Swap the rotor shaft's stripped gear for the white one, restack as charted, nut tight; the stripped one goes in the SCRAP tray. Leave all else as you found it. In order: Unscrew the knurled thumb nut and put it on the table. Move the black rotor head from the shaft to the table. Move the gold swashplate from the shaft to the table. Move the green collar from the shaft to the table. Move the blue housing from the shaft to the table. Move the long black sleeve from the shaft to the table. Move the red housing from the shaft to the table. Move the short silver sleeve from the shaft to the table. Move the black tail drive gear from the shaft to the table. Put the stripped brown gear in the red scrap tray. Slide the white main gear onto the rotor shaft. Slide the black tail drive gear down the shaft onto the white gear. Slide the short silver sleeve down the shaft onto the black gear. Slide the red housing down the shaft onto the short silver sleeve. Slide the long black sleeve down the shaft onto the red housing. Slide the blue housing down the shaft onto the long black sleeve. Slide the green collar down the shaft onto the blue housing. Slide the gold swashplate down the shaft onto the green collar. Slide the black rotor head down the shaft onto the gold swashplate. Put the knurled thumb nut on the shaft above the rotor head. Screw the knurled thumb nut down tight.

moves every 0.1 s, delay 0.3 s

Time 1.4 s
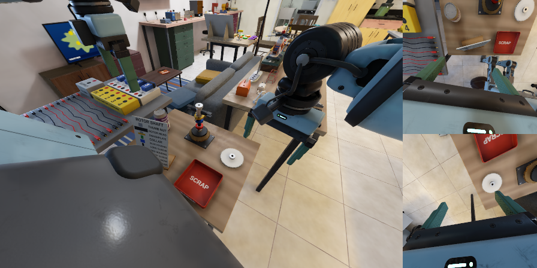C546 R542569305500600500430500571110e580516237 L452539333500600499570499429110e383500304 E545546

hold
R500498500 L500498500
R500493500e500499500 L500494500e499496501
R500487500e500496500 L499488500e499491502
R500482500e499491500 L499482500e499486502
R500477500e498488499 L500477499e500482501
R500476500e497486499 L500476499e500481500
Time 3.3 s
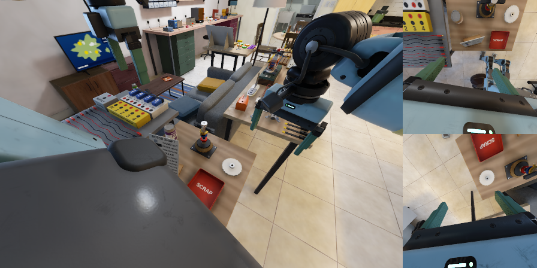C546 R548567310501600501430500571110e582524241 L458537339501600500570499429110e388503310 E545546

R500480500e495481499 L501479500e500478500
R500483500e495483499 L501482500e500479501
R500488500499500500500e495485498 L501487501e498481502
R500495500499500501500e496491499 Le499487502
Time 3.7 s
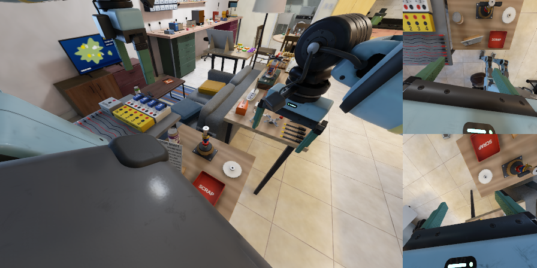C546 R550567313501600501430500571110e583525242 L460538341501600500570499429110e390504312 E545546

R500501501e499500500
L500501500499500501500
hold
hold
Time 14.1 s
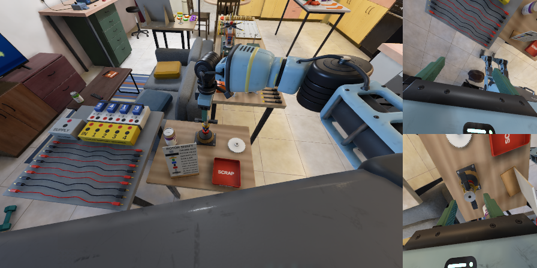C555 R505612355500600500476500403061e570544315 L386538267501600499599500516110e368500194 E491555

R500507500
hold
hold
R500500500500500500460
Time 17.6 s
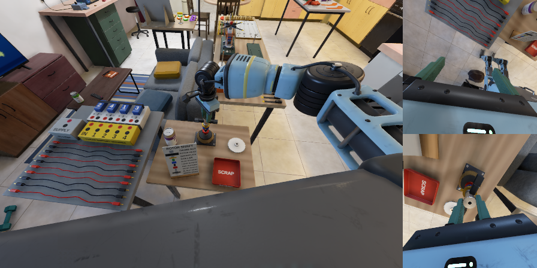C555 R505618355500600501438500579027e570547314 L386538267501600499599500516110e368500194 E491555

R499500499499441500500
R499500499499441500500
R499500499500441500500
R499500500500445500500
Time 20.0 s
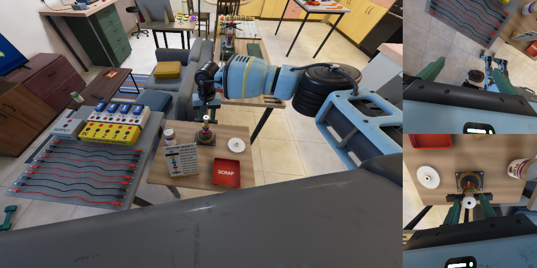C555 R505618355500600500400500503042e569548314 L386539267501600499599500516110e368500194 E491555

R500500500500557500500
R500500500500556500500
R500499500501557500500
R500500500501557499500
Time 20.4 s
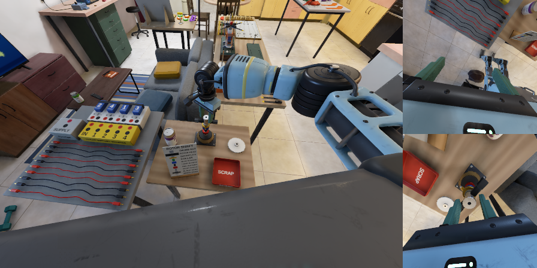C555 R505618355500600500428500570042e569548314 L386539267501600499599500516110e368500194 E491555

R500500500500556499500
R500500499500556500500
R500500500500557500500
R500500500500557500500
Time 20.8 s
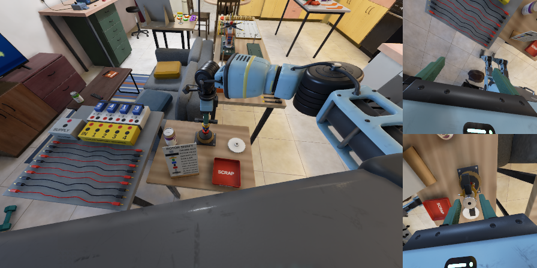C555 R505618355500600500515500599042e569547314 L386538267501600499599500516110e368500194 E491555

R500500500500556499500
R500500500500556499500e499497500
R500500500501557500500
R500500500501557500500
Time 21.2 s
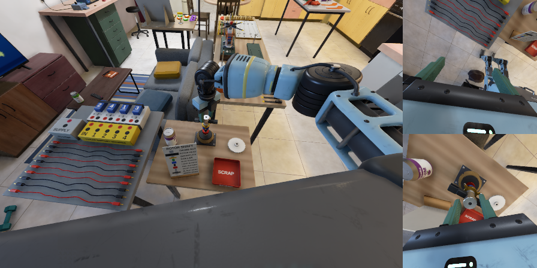C555 R505618355500600500584500554042e570548314 L386538267501600499599500516110e368500194 E491555

R500501500500557500500
R500500500500557500500
R500500500500557499500
R500500500500557499500
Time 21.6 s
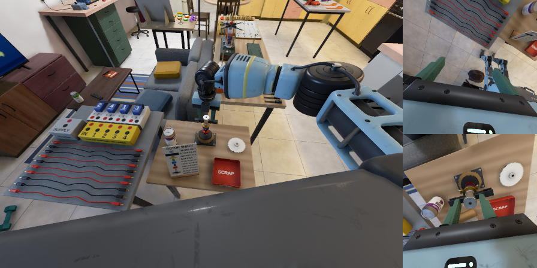C555 R505618355500600500596500473042e570548314 L386538267501600499599500516110e368500194 E491555

R500500500500556500500e499497500
R500500500500557500500
R500499500500553500472
R500501499500533500500
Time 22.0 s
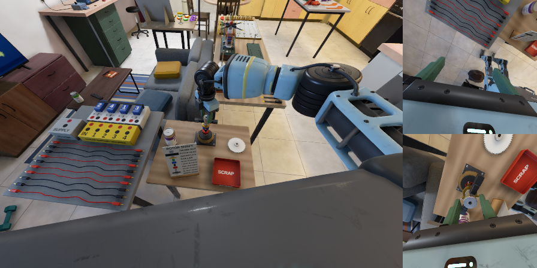C555 R505618355500600500552500415042e569548314 L386538267501600499599500516110e368500194 E491555

R500500500500512500500
hold
hold
hold
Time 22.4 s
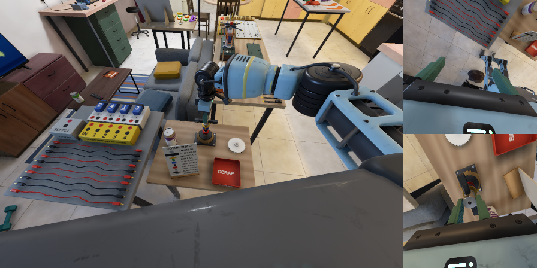C555 R505618355500600500474500403027e570548314 L386539267501600499599500516110e368500194 E491555

R500500500500477500500
R500500500500453500500
R500500500500444500500
R500500500500444500500
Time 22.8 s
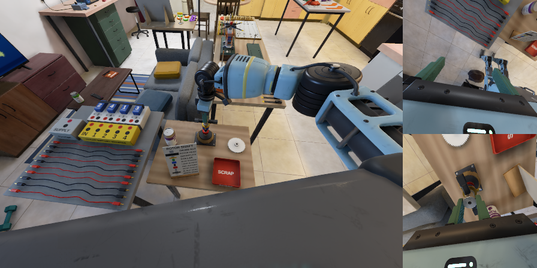C555 R505618355500600500477500403027e569548314 L386539267501600499599500516110e368500194 E491555

R500500501500444500500
R500500501499444500500
R500500501499444500500
R500500501500444500500
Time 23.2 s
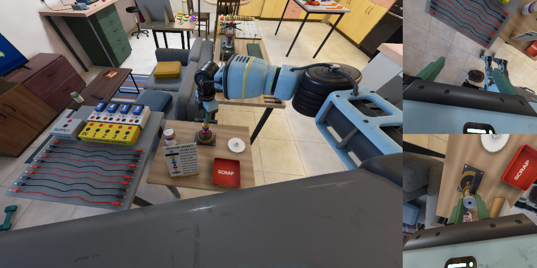C555 R505618355500600500556500417027e569548314 L386539267501600499599500516110e368500194 E491555

R500500501500443501500
R499500501499443501500
R499500501499444501500e499497501
R499500501500444501500
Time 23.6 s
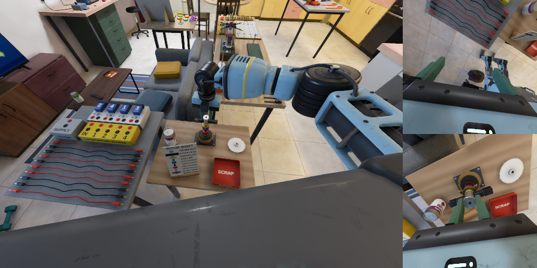C555 R505618355500600500599500486026e570548314 L386539267501600499599500516110e368500194 E491555

R499500501500444501500
R499500501499444501500
R499500501499444501500
R499500501499443501500
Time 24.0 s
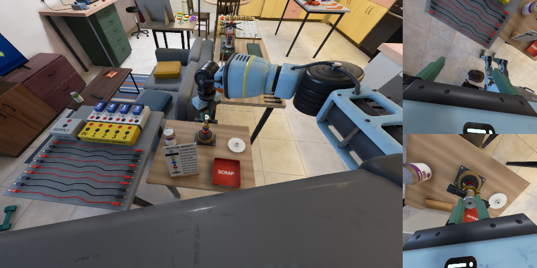C555 R505618355501600500582499557026e569547315 L386538267501600499599500516110e368500194 E491555

R499500500499444501500
R499500500499444501500
R499500500499444501500
R499500500498443500500
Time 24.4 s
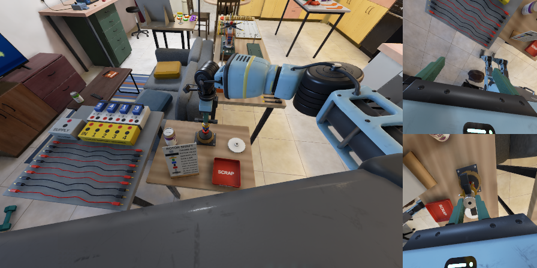C555 R505618355501600501502499600026e570548314 L386538267500600500599500516110e368500194 E491555

R499500500498443500500e497497500
R499500500499444500500
R499500500499444500500
R499500500499444500500
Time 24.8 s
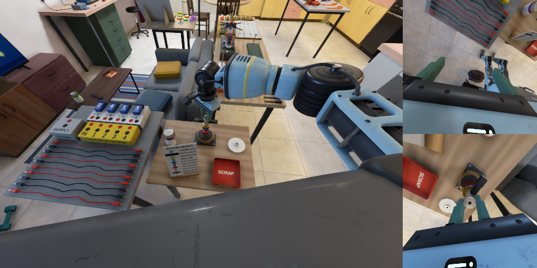C555 R505618355500600501427500568026e570548314 L386538267500600499599500516110e368500194 E491555

R499500500499443500500
R499500500499444500500
R499500500499443500500
R499500500499447500500
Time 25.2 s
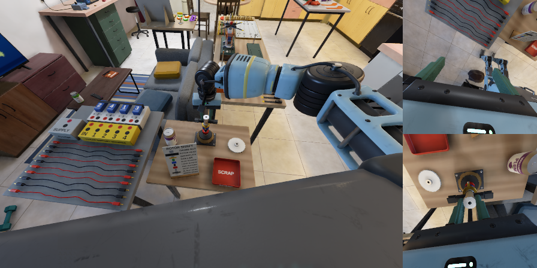C555 R505618355500600501400500491026e570547314 L386538267500600499599500516110e368500194 E491555

R499500500499467500500
hold
hold
hold
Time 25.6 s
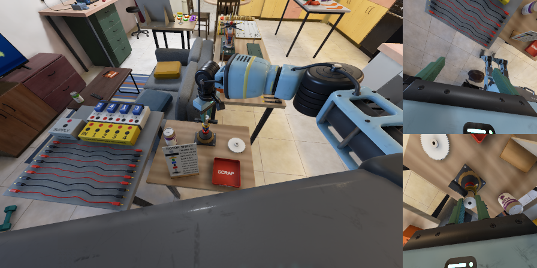C555 R505618355500600501431500427026e570548314 L386538267501600499599500516110e368500194 E491555

R499500500499500500516
hold
hold
hold
R501500500500513499500
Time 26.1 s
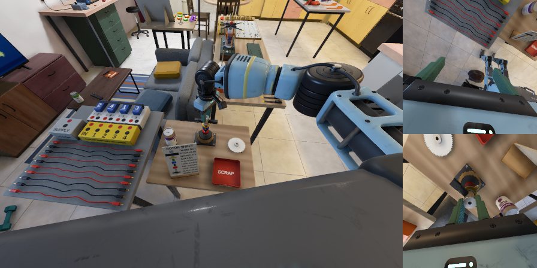C555 R505618355500600501439500420029e570548314 L386538267500600499599500516110e368500194 E491555

R501500500500535499500
R500500500500551500500e500497500
R500500500500556500500
R500499500500556500500
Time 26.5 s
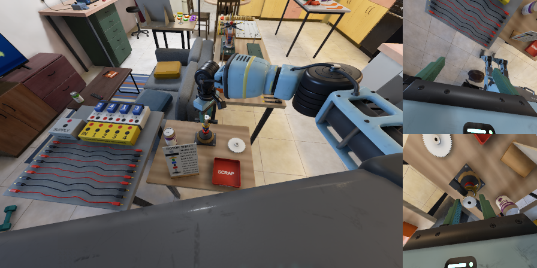C555 R505618355500600500434500425042e569548314 L386538267501600499599500516110e368500194 E491555

R500501500500556500500
R500500500500556499500
R500500500500556499500
R500500500501556500500
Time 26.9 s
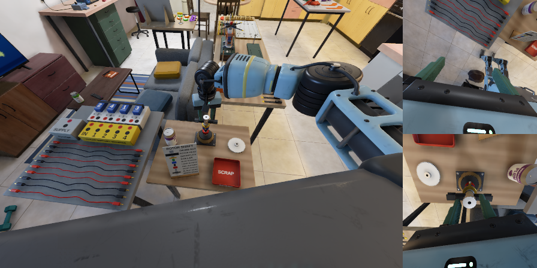C555 R505618355500600500400500495042e569548314 L386538267501600499599500516110e368500194 E491555

R500500500501557500500
R500500500500557500500
R500500500500557500500e499497501
R500500500500556499500
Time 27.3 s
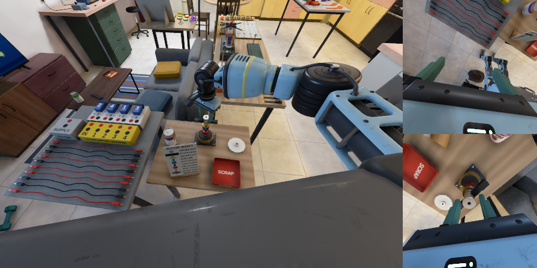C555 R505618355500600500429500571042e570548314 L386538267501600499599500516110e368500194 E491555

R500499500500556499500
R500500500500557500500
R500501500501556500500
R500500500501556500500
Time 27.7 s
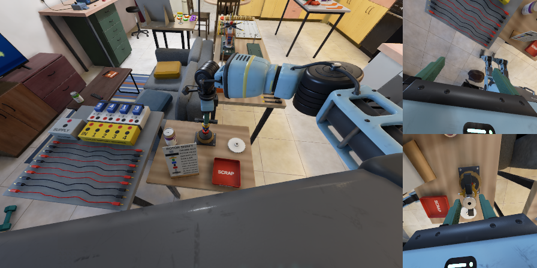C555 R505618355500600500496500600042e569547314 L386538267501600499599500516110e368500194 E491555

R500500500500556500500
R500500500500556500500
R500500500500556499500
R500500500500557499500e499497500
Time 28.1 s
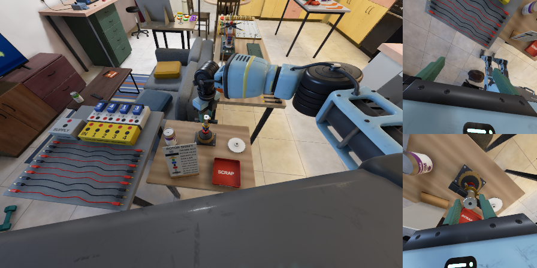C555 R505618355500600500572500570042e570548314 L386538267501600499599500516110e368500194 E491555

R500500500500556500500
R500500500500556500500
R500500500500557500500
R500500500500556499500
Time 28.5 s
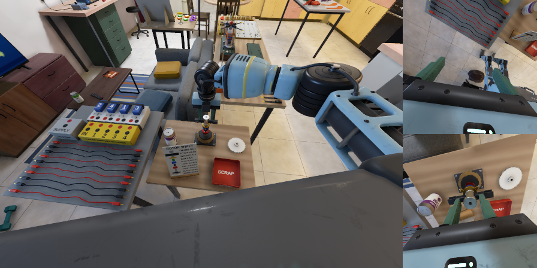C555 R505618355500600500600500492042e569548314 L386538267501600499599500516110e368500194 E491555

R500500500500556499500
R500500500500556500500
R500500500500557500500e500497500
R500500500500544499472
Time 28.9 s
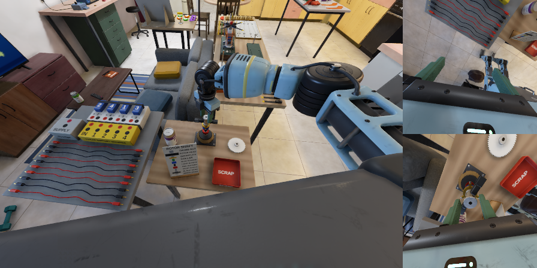C555 R505617355500600500552500415042e569548314 L386538267501600499599500516110e368500194 E491555

R500500500500521499500
R500501499500505500500
hold
R500500500
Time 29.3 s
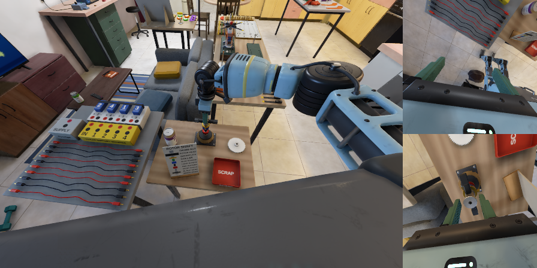C555 R505618355500600500483500401042e569547314 L386538267500600499599500516110e368500194 E491555

hold
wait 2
R500500500500477500500
R500500500500453501500
R500500500500445501500
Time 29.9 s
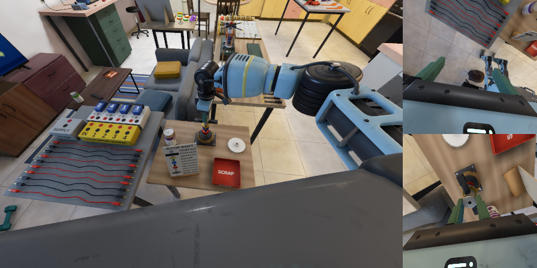C555 R505618355500600500473500404028e569547314 L386538267501600499599500516110e368500194 E491555

R500500501500444501500
R500500501500444501500
R500500501500444501500
R500500501499444501500
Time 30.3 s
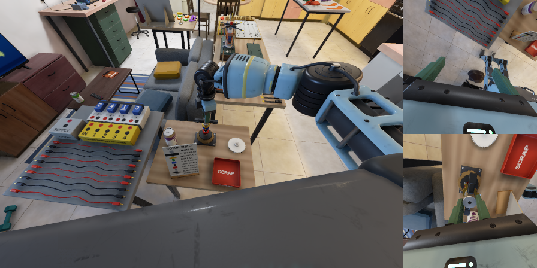C555 R505618355501600500537500407028e569548314 L386538267501600499599500516110e368500194 E491555

R500500501499443501500
R500500502500443500500
R500500502500444501500
R499500502500444501500e500497500
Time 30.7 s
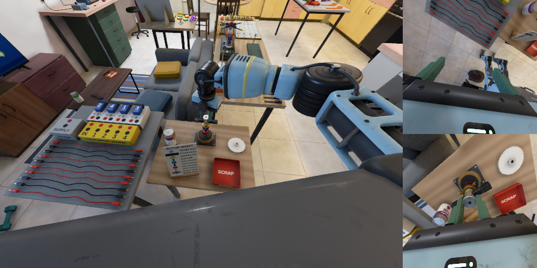C555 R505618355500600500594500466028e570548314 L386538267501600499599500516110e368500194 E491555

R499500502500444501500
R499500502500444501500
R498500502500443501500
R498500501499444501500
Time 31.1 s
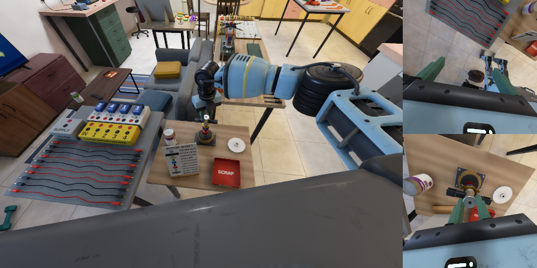C555 R505618355501600500592499538028e570548315 L386538267501600499599500516110e368500194 E491555

R498500501499444501500
R498500501499444501500
R498500501499443501500
R498500500498443501500
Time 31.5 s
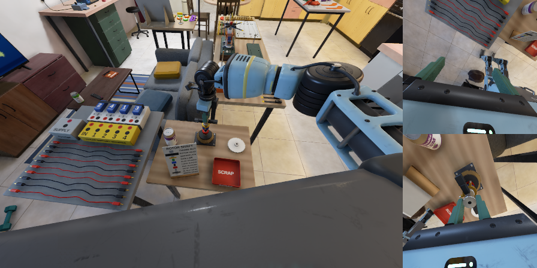C555 R505618355501600501523499597028e570548315 L386538267500600499599500516110e368500194 E491555

R498500500498443500500
R498500500498444500500e497497500
R498500500499444500500
R498500499499443500500
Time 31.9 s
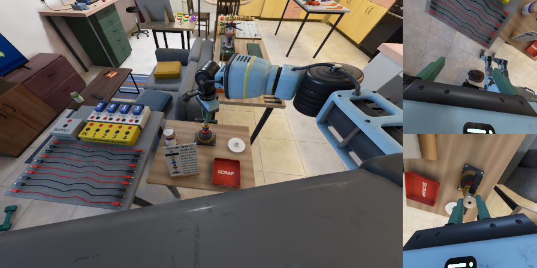C555 R505618355500600501442499582028e570548314 L386538267500600499599500516110e368500194 E491555

R499500499499444500500
R499500499499444500500
R499500499499444500500
R499500499499444500500
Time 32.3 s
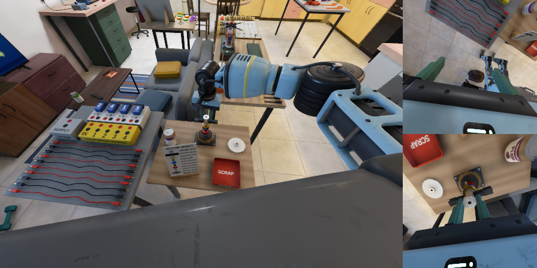C555 R505618355500600501401500512028e570547314 L386538267500600499599500516110e368500194 E491555

R500500499499447499500
R500500499499467499500
R500500500500488500500
R500500500500498500500
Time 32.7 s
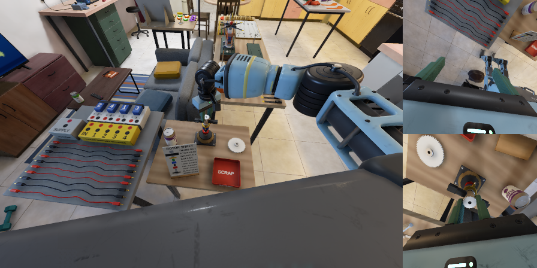C555 R505617355499600500419500442028e570548314 L386538267501600499599500516110e368500194 E491555

hold
R500500500500500500514
hold
hold
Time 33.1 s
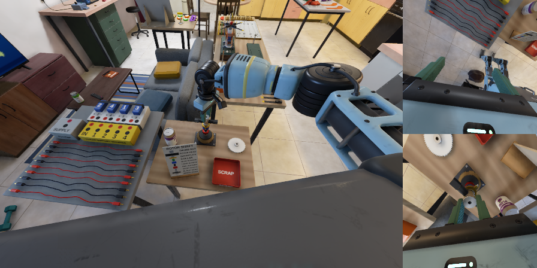C555 R505617355500600500439500421028e570548314 L386538267501600499599500516110e368500194 E491555

hold
R500500500500504500500
R500500500500523500500
R500500500500544499500
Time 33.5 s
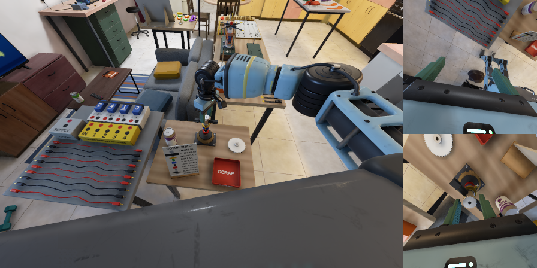C555 R505617355500600500439500421042e570548314 L386538267501600499599500516110e368500194 E491555

R500500500500555499500e499497500
R500500500500556500500
R500500500500556500500
R500500500500557500500
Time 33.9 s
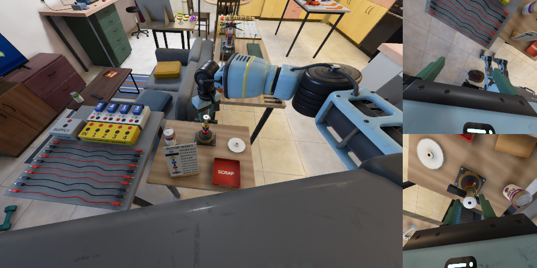C555 R505618355501600500411500454042e570548314 L386538267501600499599500516110e368500194 E491555

R500500500500557500500
R500500500500556499500
R500500500500556499500
R500500500501556500500e500497501
